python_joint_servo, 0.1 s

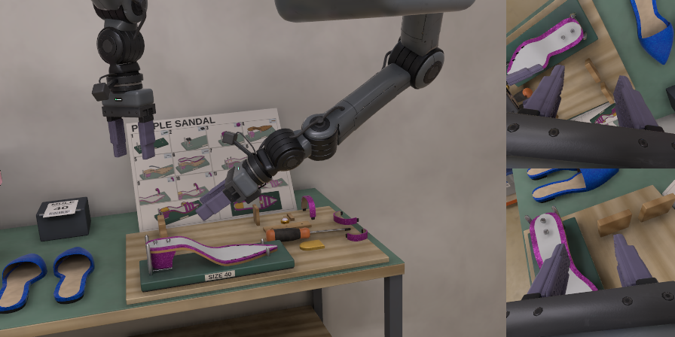R joints 24 38 -84 100 17 -26 -141, 434 -24 133, 65 52 -55, 65 -76 5, 56. L joints 99 15 -123 90 -59 9 88, 502 91 272, 1 0 -100, 97 24 1, 62. Torso joints 664. Base. Camera -415 716 504, 67 -70 -25, -74 -67 -7
right.servo_j([0.426, 0.661, -1.458, 1.744, 0.297, -0.459, -2.463])
right.gripper.move(0.056)
left.servo_j([1.732, 0.267, -2.143, 1.568, -1.038, 0.151, 1.543])
left.gripper.move(0.062)
torso.move(0.664)
base.move(0.000, 0.000, 0.000)

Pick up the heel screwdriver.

right.servo_j([0.494, 0.772, -1.427, 1.837, -0.040, -0.604, -2.302])
left.servo_j([1.738, 0.305, -2.032, 1.711, -1.141, 0.100, 2.047])
